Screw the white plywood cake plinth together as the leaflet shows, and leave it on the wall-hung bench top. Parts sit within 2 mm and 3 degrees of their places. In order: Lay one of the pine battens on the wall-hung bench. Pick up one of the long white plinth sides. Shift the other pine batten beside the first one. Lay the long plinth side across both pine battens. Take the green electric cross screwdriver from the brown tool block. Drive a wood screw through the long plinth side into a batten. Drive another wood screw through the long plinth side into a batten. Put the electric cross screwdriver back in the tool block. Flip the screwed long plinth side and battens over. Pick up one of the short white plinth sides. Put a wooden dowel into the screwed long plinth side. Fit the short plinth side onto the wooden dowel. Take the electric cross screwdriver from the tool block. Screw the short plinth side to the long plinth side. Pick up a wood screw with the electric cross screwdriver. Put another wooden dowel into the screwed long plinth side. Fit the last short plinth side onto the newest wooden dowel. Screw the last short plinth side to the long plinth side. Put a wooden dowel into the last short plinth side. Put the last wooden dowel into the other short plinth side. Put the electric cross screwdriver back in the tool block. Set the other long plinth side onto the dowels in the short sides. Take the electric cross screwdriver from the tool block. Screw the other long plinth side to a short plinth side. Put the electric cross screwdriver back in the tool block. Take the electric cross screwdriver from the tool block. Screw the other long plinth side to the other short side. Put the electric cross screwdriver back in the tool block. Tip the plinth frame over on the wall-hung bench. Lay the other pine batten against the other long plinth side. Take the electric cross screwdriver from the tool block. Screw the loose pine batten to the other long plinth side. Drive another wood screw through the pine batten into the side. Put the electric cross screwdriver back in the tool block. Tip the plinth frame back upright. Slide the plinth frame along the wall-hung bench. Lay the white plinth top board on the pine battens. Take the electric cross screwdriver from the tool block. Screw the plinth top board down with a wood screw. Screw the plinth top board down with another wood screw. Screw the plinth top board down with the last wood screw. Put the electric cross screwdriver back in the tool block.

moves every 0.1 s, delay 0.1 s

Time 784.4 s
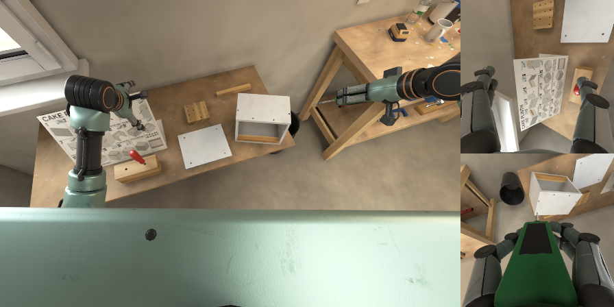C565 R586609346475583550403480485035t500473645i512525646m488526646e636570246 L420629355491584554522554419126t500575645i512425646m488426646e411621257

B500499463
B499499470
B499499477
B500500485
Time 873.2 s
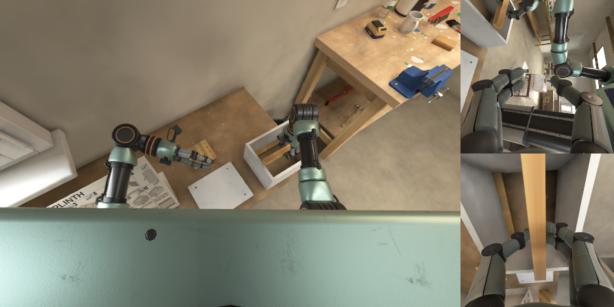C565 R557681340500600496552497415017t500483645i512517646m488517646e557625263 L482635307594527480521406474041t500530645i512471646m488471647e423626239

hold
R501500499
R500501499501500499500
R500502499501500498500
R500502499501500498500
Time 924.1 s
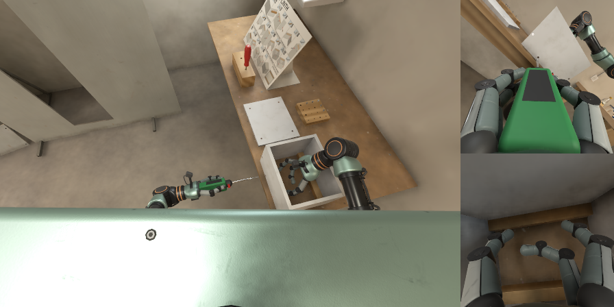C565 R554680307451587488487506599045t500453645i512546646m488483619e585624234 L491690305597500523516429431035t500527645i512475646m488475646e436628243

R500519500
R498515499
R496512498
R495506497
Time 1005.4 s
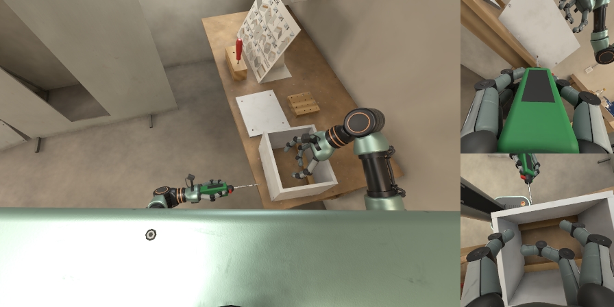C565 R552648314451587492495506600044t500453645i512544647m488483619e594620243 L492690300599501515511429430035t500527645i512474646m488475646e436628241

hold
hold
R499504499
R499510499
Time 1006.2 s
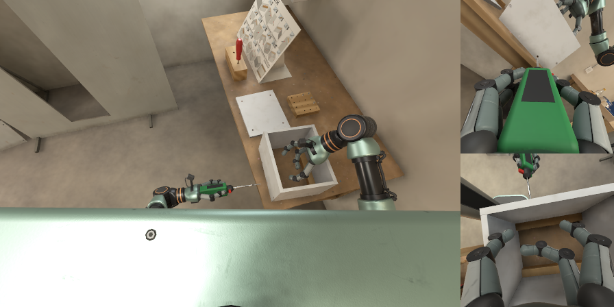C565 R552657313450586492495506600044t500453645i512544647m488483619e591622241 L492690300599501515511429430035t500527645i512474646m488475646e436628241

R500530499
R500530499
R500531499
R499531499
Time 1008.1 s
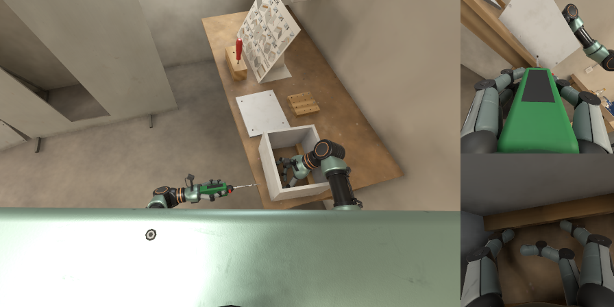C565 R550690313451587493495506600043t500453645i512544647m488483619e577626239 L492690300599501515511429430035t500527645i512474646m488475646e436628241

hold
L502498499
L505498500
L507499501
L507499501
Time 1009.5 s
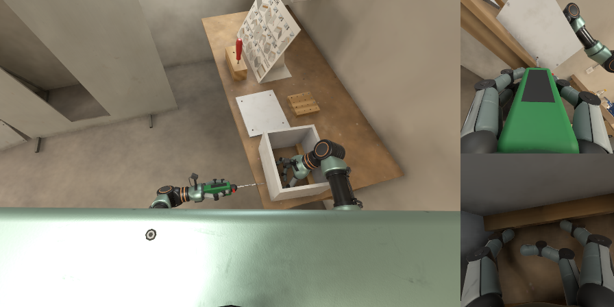C565 R550690313451587493495506600043t500453645i512544647m488483619e577626239 L496690301599501515511429430035t500527645i512474646m488475646e438628242

L502499500
L503499500
L504499500
L505499501
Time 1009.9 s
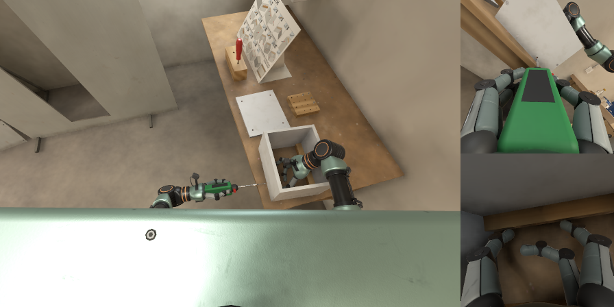C565 R550690313451587493495506600043t500453645i512544647m488483619e577626239 L497690301599501514511429430035t500527645i512474646m488475646e439628242

L504499500
L504499500
L504499500
L505499500
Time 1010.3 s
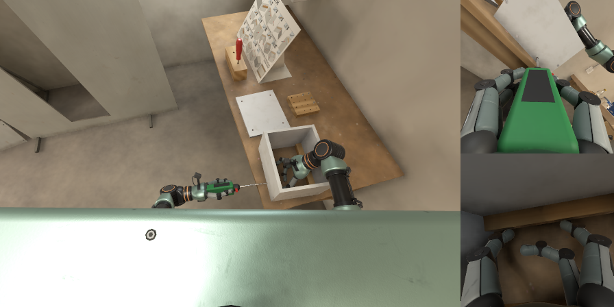C565 R550690313451587493495506600043t500453645i512544647m488483619e577626239 L499690302599501514511429430035t500527645i512474646m488475646e440628243

L504499500
L504498500
L504498500
L504499500
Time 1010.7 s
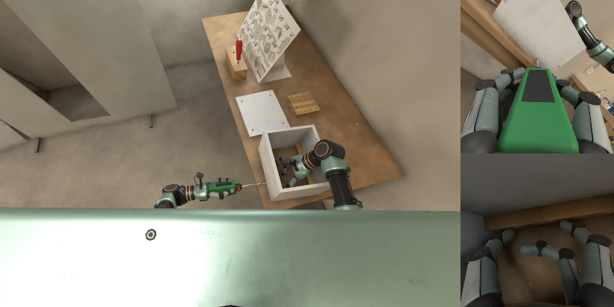C565 R550690313451587493495506600043t500453645i512544647m488483619e577626239 L501690302599501514511429430035t500527645i512474646m488475646e442628243

L504499500
L504499500
L504499499
R499499499500499500500
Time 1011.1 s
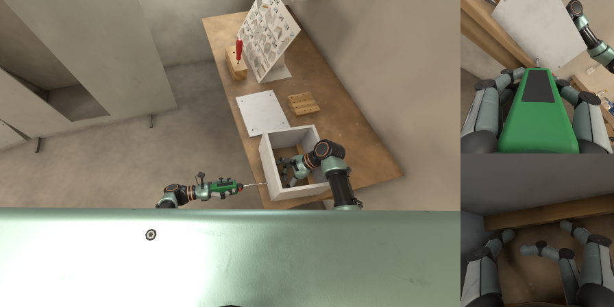C565 R551690313451587493495506600043t500453645i512544647m488483619e578626239 L502690302599501514511429430035t500527645i512474646m488475646e442628243

R500499499500500500500 L500499499
hold
hold
hold
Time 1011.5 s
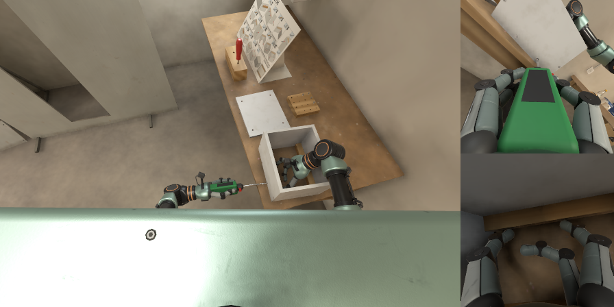C565 R550690313451587492495506600043t500453645i512544647m488483619e577626239 L502690302599501514511429430035t500527645i512474646m488475646e442628243

hold
hold
L500498499
hold
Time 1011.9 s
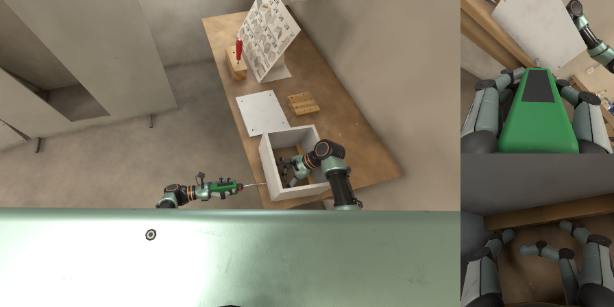C565 R551690313451587492495506600043t500453645i512544647m488483619e578626239 L502690302599501514511429430035t500527645i512474646m488475646e442628243

hold
L503499500
L506499500
L508498501
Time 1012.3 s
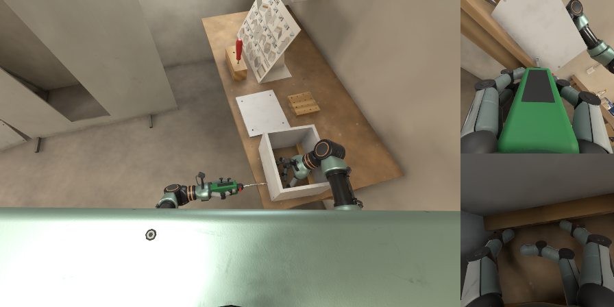C565 R551690313451587492495506600043t500453645i512544647m488483619e578626239 L502690302599501514511429430035t500527645i512474646m488475646e442628243

L508498501
L508498501
L508498500
L508498500
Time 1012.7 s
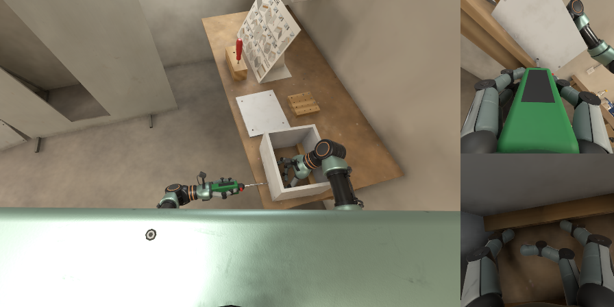C565 R552690313452587492494506600043t500454645i512544647m488483619e578626239 L503690302599501514511429430035t500527645i512474646m488475646e443628244

L508498501
L508498501
L509498501
hold
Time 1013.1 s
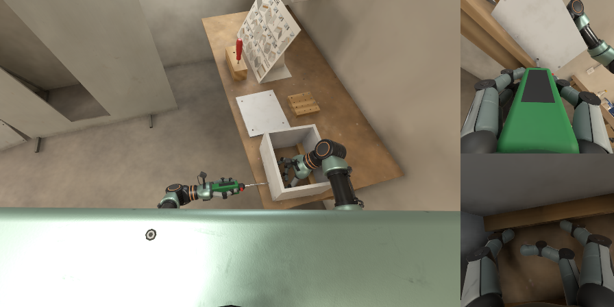C565 R552690313452587492494506600043t500453645i512544647m488483619e578626239 L504690302599501514510429430035t500527645i512474646m488475646e443628244

hold
L508497501
L509498501
hold
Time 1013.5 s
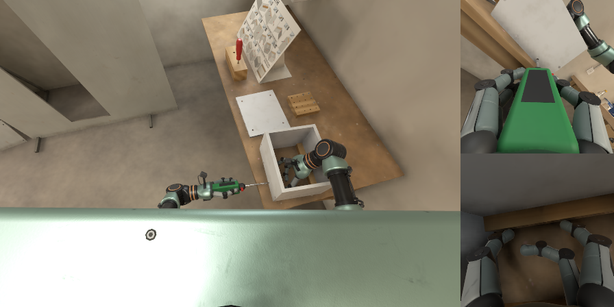C565 R552690313452587492494506600043t500454645i512544647m488483619e578626239 L504690303599501514510429430035t500527645i512474646m488475646e443628244

hold
hold
L509497501
hold
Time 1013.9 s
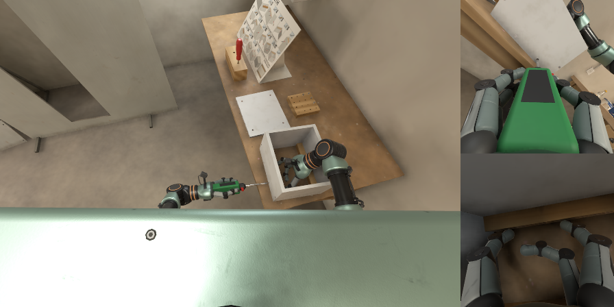C565 R552690313452587492494506600043t500454645i512544647m488483619e578626239 L505690303599501514510429431035t500527645i512474646m488475646e444628244

hold
L508498500
hold
hold
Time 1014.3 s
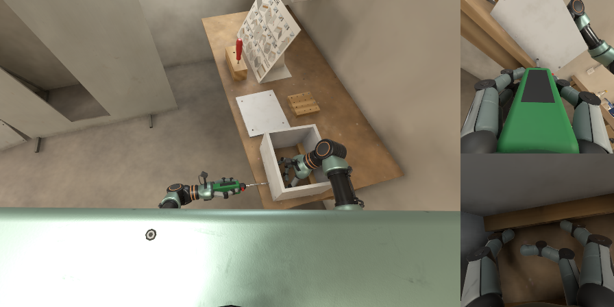C565 R552690313452587492494506600043t500454645i512544647m488483619e578626239 L505690303599501514510429431035t500527645i512474646m488475646e444628244

hold
hold
L509498501
L511498501
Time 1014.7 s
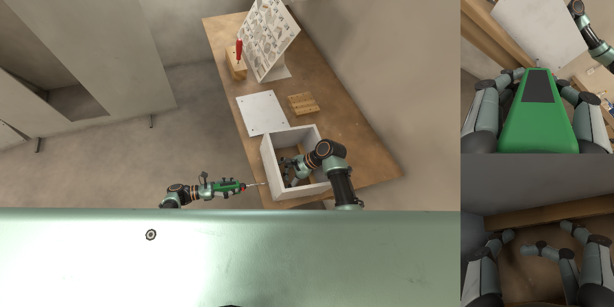C565 R552690313452587492494506600043t500454645i512544647m488483619e578626239 L505690303599501514511429431035t500527645i512474646m488475646e444628244

L513498501
L513497501
L513497502
L513497502
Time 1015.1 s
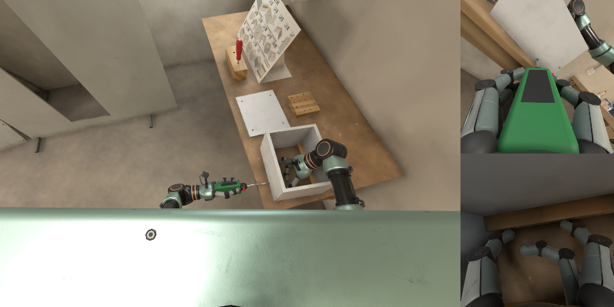C565 R553690313452588492494506600043t500454645i512545647m488483619e579626239 L506690303599501514510429431035t500527645i512474646m488475646e445628244

L513498502
L514498501
L514497501
L514497502
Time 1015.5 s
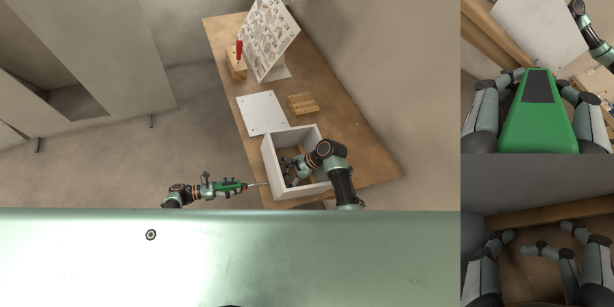C565 R553690313453588492494506600043t500454645i512545647m488483619e579626239 L507690303599501514510429431035t500527645i512474646m488475646e445628245

L514497502
L515497502
hold
hold
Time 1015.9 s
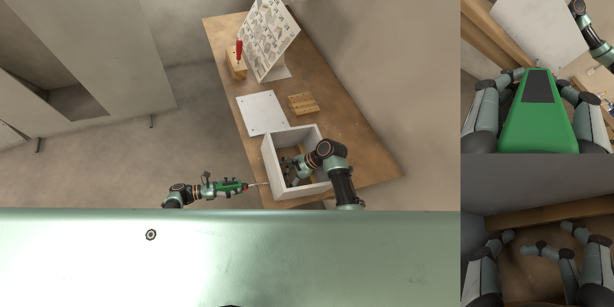C565 R553690313453588492494506600043t500454645i512545647m488483619e579626239 L507690303599501514510428431035t500527645i512474646m488475646e445628245

L514497501
L515497501
L515497502
hold
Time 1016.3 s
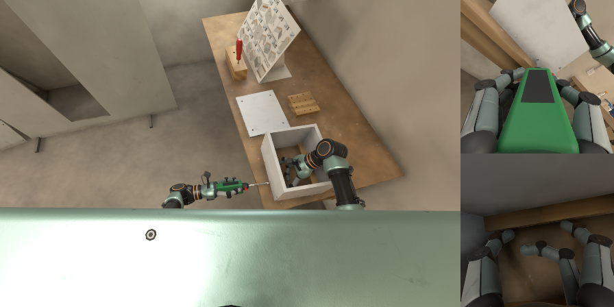C565 R553690313453588492494506600043t500454645i512545647m488483619e579626239 L508690303599501514510428431035t500527645i512474646m488475646e446628245

L515497502
hold
hold
L515497502
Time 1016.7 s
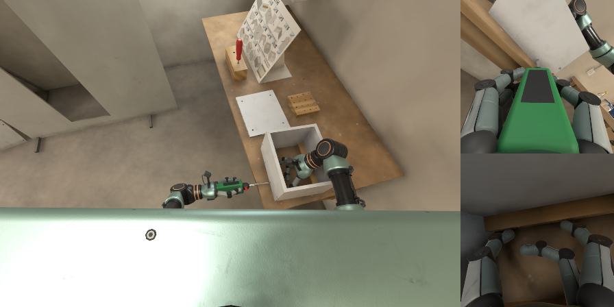C565 R553690313453588492494506600043t500454645i512545647m488483619e579626239 L508690303599501514510428431035t500527645i512474646m488475646e446628245

hold
hold
L515497502
hold
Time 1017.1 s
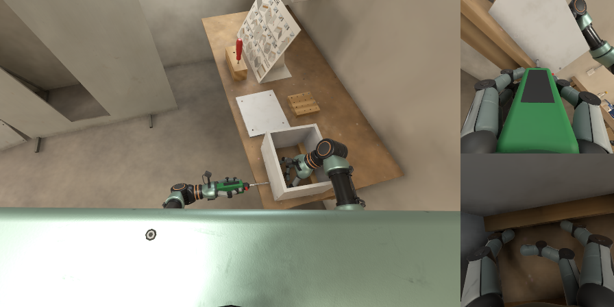C565 R553690313453588492494506600043t500454645i512545647m488483619e579626239 L509690303599501514510428431035t500527645i512474646m488475646e446628245

L515497502
hold
L515497501
hold
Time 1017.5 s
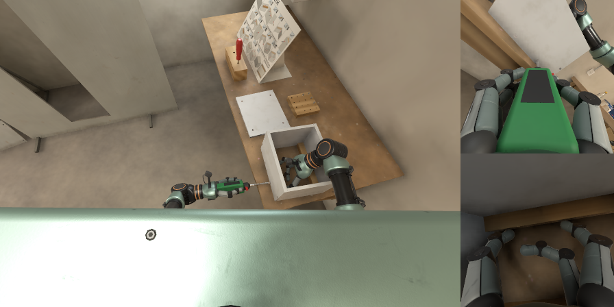C565 R554690313453588492494506600043t500454645i512545647m488483619e579626239 L509690303599501514510428431035t500527645i512474646m488475646e446628246

L515497502
hold
hold
hold
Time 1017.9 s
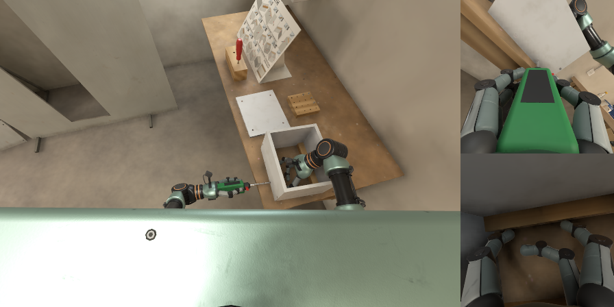C565 R554690313453588492494506600043t500454645i512545647m488483619e579626239 L509690303599500514510428431035t500527645i512474646m488475646e446628246

L515497501
hold
L515497502
hold
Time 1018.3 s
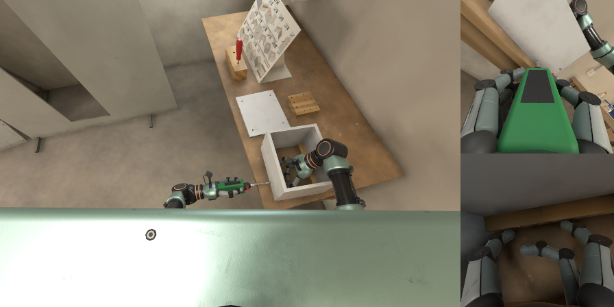C565 R554690313453588492494506600043t500454645i512545647m488483619e579626239 L510690303599501514510428431035t500527645i512474646m488475646e447628246

hold
L515497501
hold
hold
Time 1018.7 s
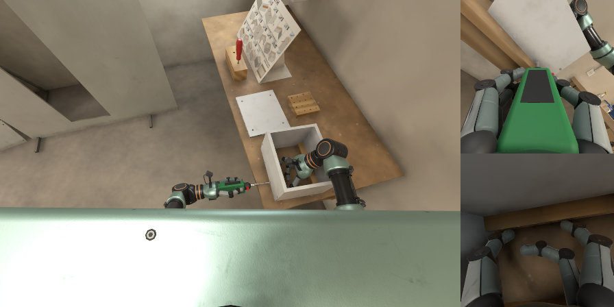C565 R554690313453588492494506600043t500454645i512545647m488483619e579626239 L510690303599500514510428432035t500527645i512474646m488475646e447628246

L515497502
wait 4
L516497501
hold
hold
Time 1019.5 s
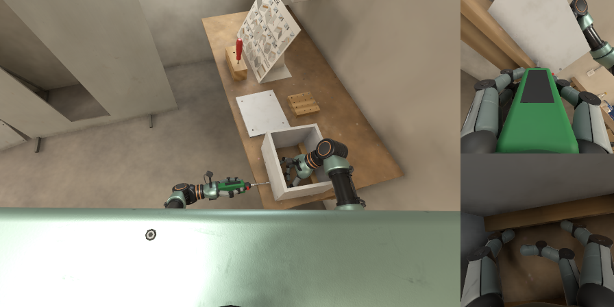C565 R554690313453588492494506600043t500454645i512545647m488483619e579625239 L510690303599500514510428432035t500527645i512474646m488475646e447628246

R489499498 L514497501
R491499498500502502500 L512497501
R493499499 L510497501
R495499499500501501500 L508497501
R497499499 L507497501
R499499499 L504497500
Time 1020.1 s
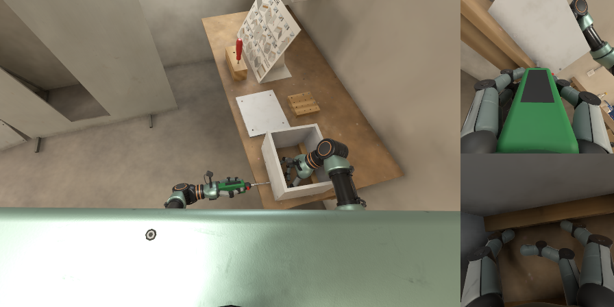C565 R554690313454588492494506600043t500454645i512545647m488483619e579625239 L510690303599500514510428432035t500527645i512474646m488475646e447628246

R500499499500501501500 L500497500
R501499499 L496498499
R503500499 L489498498
R504500499 L482498497
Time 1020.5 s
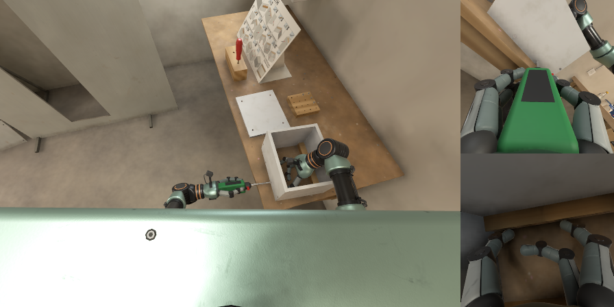C565 R554689313453588492494506600043t500453645i512544647m488483619e580625239 L510690303599501514511429431035t500527645i512474646m488475646e446628245

L486499497
hold
hold
R501495500 L492499498
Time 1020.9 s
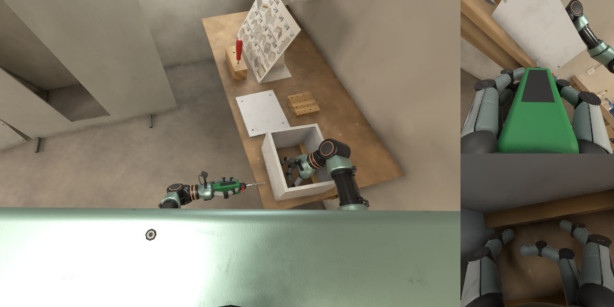C565 R556690313453588492495506600044t500453645i512544647m488483619e581625239 L505690303599501514511429430035t500527645i512474646m488475646e444628244

R501490500500499499500 L482498498
R500484499 L473494502501502502500
R499478499 L469487509504504505500
R499473499 L468479517509506507500
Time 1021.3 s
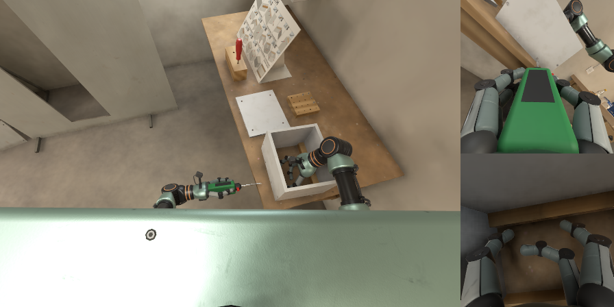C565 R556686314454588492494506600044t500453645i512544647m488483619e582625239 L498689303599502513511430430035t500527645i512474646m488475646e440628243

R500470499 L468473522512508509500
R500469499 L468470525512508510500
R500470499 L469471524512508510500
R500469499 L469472525513508510500
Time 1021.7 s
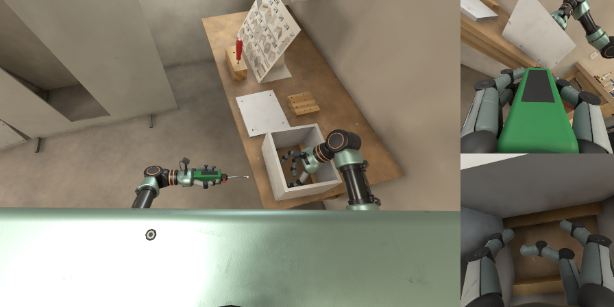C565 R556674314454588492494506600044t500453645i512544647m488483619e586624239 L485679311599513504511442419035t500527645i512474646m488475646e431627243

R499469499 L469471525513508510500
R500468499 L469470525513509510500
R500469500500500501500 L469470524512509510500
R500469500 L469471524512508510500
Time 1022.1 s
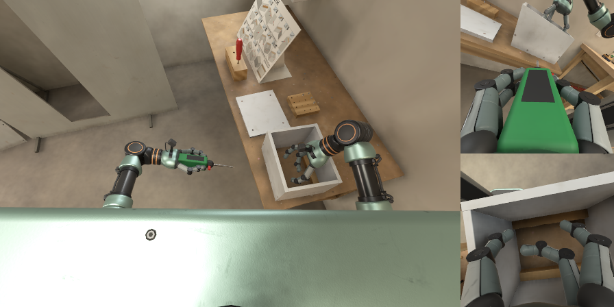C565 R556659314454588492494505600044t500453645i512544647m488483619e592621240 L470666323595530495506462408035t500527645i512474646m488475646e419624252

R499469499 L469471524513508510500
R498469500501500501500 L469471524513508510500
R498470502502500502500 L470471524512508510500
R496471504502500503500 L470471523512508510500
